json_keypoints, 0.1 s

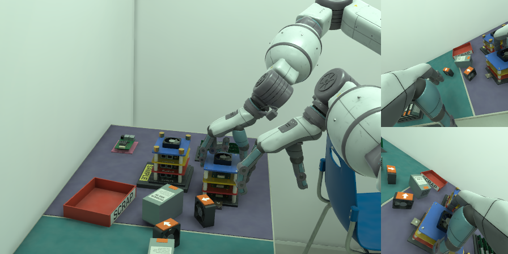R 693 -326 98, 1 0 -100, 96 -27 1, 59, tips 22 3 154, 22 111 155, 9 55 80. L 641 -50 179, 0 0 -100, -100 0 0, 119, tips 22 14 152, 30 -130 154, 6 -130 154. Camera 1000 915 695, -15 -92 -36, -99 15 5
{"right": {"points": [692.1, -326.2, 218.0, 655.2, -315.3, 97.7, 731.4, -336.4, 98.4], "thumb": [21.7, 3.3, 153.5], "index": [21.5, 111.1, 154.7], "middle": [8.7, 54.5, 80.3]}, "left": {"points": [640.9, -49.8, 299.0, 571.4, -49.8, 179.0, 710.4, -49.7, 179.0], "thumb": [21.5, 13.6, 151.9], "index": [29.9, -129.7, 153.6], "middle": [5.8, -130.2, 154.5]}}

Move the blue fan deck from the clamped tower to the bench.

{"right": {"points": [691.1, -326.2, 237.0, 661.5, -317.5, 116.7, 723.2, -334.5, 117.3], "thumb": [22.7, 33.0, 152.6], "index": [23.7, 83.0, 153.9], "middle": [8.8, 55.3, 79.4]}, "left": {"points": [640.6, -49.6, 299.2, 571.1, -49.7, 179.2, 710.1, -49.5, 179.2]}}
